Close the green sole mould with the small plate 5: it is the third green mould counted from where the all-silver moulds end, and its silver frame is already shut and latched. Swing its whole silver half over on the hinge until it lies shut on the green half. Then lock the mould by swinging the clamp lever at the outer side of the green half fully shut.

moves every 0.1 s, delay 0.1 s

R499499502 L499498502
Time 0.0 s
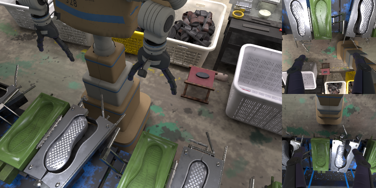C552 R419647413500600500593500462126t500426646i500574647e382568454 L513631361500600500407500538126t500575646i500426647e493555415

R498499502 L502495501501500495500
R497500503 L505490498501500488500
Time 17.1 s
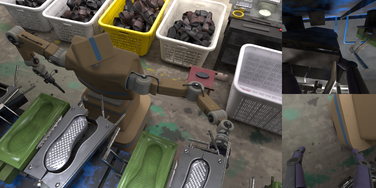C552 R341832516532595500571476433126t500426646i500574647e310711524 L582722325456485411590489457095t500508646i500397628e578735438

L494449503478494458500
L490442503478494458500
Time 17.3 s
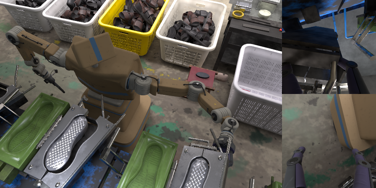C552 R341832516532595500571476433126t500426646i500574647e310711524 L582714324453486413586472458095t500509646i500397629e578731436

L487448506477495457500
L497489502500500501500
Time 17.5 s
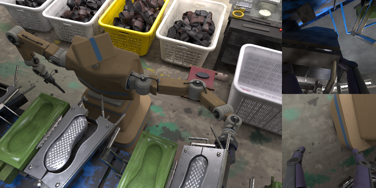C552 R341832516532595500571476433126t500426646i500574647e310711524 L581707325451488414581456461095t500509646i500397628e578726435

L499497500504500506500
R500499500 Lt500496499i500494494
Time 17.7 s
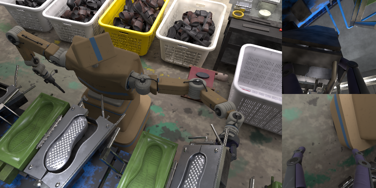C552 R341833517532595500571476433126t500426646i500574647e310711524 L582711325451489414585472455087t500509645i500405635e578729435

L494463502t500497499i500488489
Li500486488
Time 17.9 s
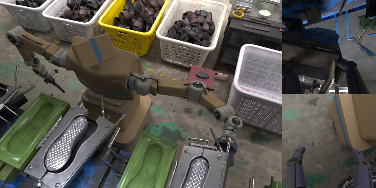C552 R341832516532595500571477433126t500426646i500574647e310711524 L583716324452489413586478455085t500503644i500402632e578730435

L496488503500500500500t500507501i500488488
Lt500513504i500490490
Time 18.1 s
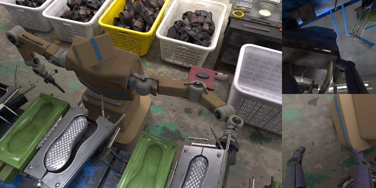C552 R341832516532595500571476433126t500426646i500574647e310711524 L583711324452487413585469458090t500501643i500395626e578730434

Lt500517505i500497497
L499487501500500499500t500523507i500505506
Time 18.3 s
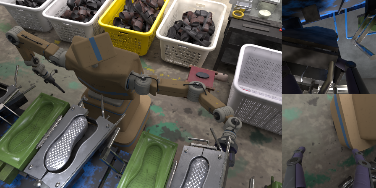C552 R341832516532595500571476433126t500426646i500574647e310711524 L583720324453488413588486455097t500502642i500389620e578734436

R499501502 Lt500527508i500511511
Lt500528508
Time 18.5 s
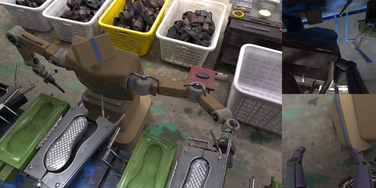C552 R341832517532595500571476433126t500426646i500574647e310711524 L582720324453487412588490454097t500505644i500391623e578735436

L499489500500500500500t500528507i500504504
Lt500524506
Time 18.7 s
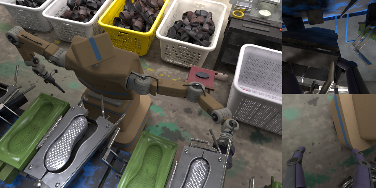C552 R341833517532595500571476433126t500426646i500574647e310711524 L582721324454488412589491455095t500509646i500397629e578736437

Lt500519503
L503477499496500493500t500514502i500500499
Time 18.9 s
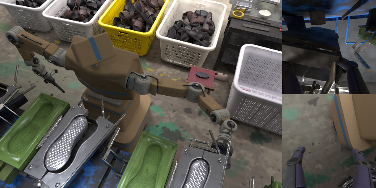C552 R341833517532595500571476433126t500426646i500574647e310711524 L581725324455488412589499454098t500511647i500396628e578737438

L500484497497501497500t500510501
L498489496498501501500t500508501i500502501
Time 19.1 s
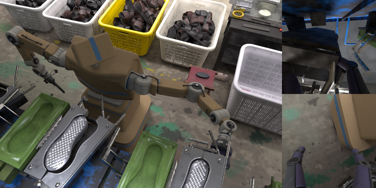C552 R341833517532595500571476433126t500426646i500574647e310711524 L581725324455487412589500454095t500509645i500397628e578738437

R500499501 L497493495500502502500t500507501i500501500
L496492494500502502500t500508503i500499499
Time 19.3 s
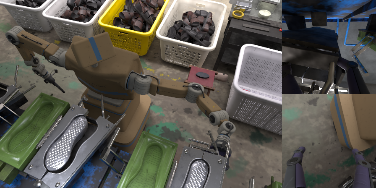C552 R341833517532595500571476433126t500426646i500574647e310711524 L581728324456486412589507454092t500505642i500397628e578741438

L494494493501502502500t500509505i500498499
R500500500 L495493493501501502500
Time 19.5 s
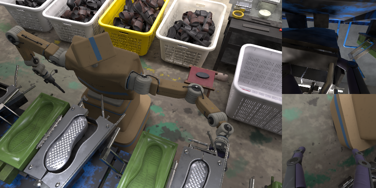C552 R341832517532595500571476433126t500426646i500574647e310711524 L580731324456485412587515454091t500504642i500397628e578743438

hold
Lt500508506i500508508
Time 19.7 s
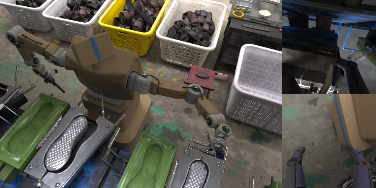C552 R341832516532595500571476433126t500426646i500574647e310711524 L579734323456485411586522454096t500503642i500391623e577745438

L500479495t500511507i500514512
L499479495t500514508i500519516
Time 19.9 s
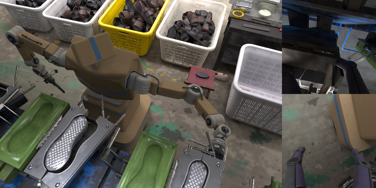C552 R341832516532595500571476433126t500426646i500574647e310711524 L579734324456485411586522454096t500504644i500391623e577744438

L499480495t500515506i500523517
R500499501 L500481495496500492500t500513503i500523516
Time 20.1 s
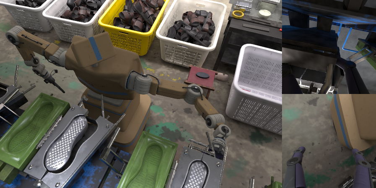C552 R341832516532595500571476433126t500426646i500574647e310711524 L578734324456485412586522453095t500508647i500396628e577744438

L500482494t500510500
L501483494
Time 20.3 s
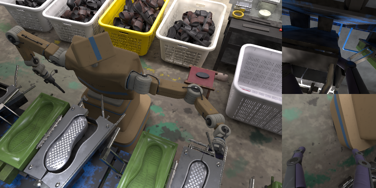C552 R341832517532595500571476433126t500426646i500574647e310711524 L578734324455485412585522452093t500510647i500400631e577744438

L501484495
L502485495
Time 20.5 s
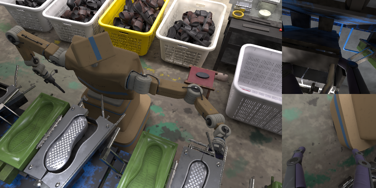C552 R341832517532595500571476433126t500426646i500574647e310711524 L578733324454485412585522452091t500510645i500403633e577744438

L502486496
hold
L502486496494497489500
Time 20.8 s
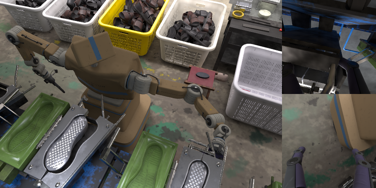C552 R341832517532595500571476433126t500426646i500574647e310711524 L578733324454485412585522452091t500512646i500404634e577744438

L503485496492497485500
L504484496491497482500t500495500i500490492
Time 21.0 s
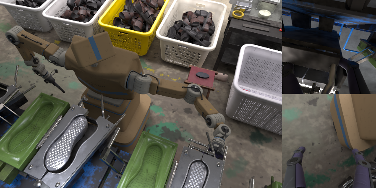C552 R341832517532595500571476433126t500426646i500574647e310711524 L577733325454486413585521452091t500512646i500404634e577744438

L505483496488496479500t500490499i500486488
L504482496486496477500t500487497i500487487
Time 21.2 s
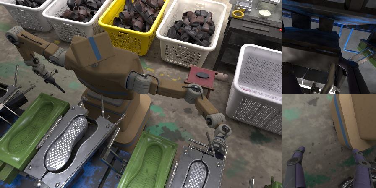C552 R341832516532595500571476433126t500426646i500574647e310711524 L578734324454487412586519452096t500506645i500393624e577743438

L502480498486496476500t500491497i500497497
R499500501 Lt500496498i500504505
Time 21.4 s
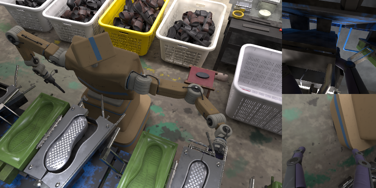C552 R341832516532595500571476433126t500426646i500574647e310711523 L579734324454488412586517453098t500502644i500387618e578742438

L499481500486497478500t500501498i500513513
L499482500
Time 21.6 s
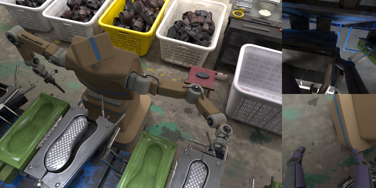C552 R341832516532595500571476433126t500426646i500574647e310711524 L579733324454487412586516452097t500502644i500389620e578742438

hold
hold
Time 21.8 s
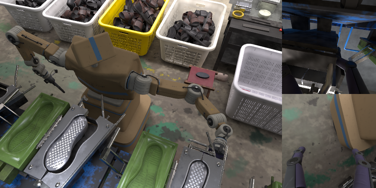C552 R341832517532595500571476433126t500426646i500574647e310711524 L579733324453487413586516451096t500504643i500391623e578742437

L501482497486492477500
L501482497485489476500
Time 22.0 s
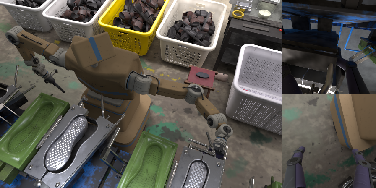C552 R341832516532595500571476433126t500426646i500574647e310711524 L579733324453487413586516452097t500504643i500391622e578742438

L501480496484488474500
L502477495483487471500
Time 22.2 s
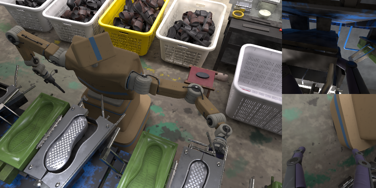C552 R341832516532595500571476433126t500426646i500574647e310711524 L579732324455486412587514453098t500505643i500390622e578742438

L502474494482486468500t500505503i500511510
L503471493480487465500i500517515
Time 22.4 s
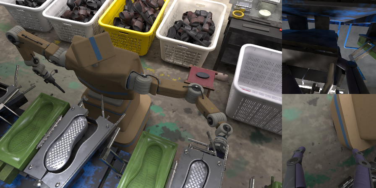C552 R341832517532595500571476433126t500426646i500574647e310711524 L580730324455487412588507454098t500505644i500390622e578741438

L503468492479487462500i500524519
L503465492478488461500t500501500i500530522
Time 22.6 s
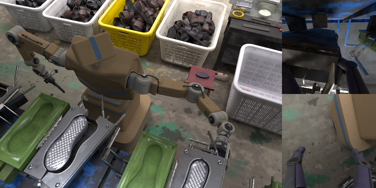C552 R341832517532595500571476433126t500426646i500574647e310711524 L581726324454487412589497454100t500508646i500391622e578738437

L502463492477488460500t500499498i500535524
L502461492475488459500t500496496i500540525
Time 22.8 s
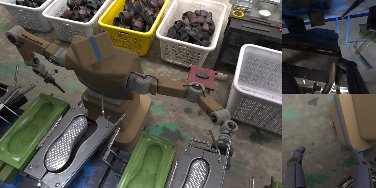C552 R341832517532595500571476433126t500426646i500574647e310711524 L582721324452489413588486454098t500508645i500393624e578735435

L500459493474488458500
L499458494474488458500
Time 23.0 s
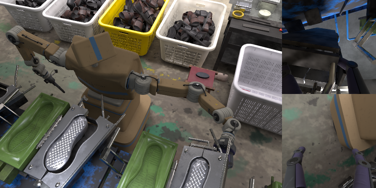C552 R341832517532595500571476433126t500426646i500574647e310711524 L582716323451489414585474454096t500506643i500394625e578731433

L498460494474488459500
L497460495473488459500
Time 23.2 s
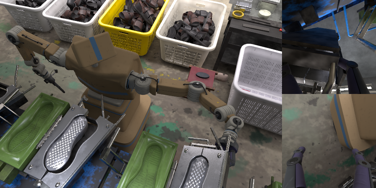C552 R341832516532595500571476433126t500426646i500574647e310711524 L582711323449491414582463456095t500505642i500394625e577727432

L496465496474489462500
L496469496475489465500
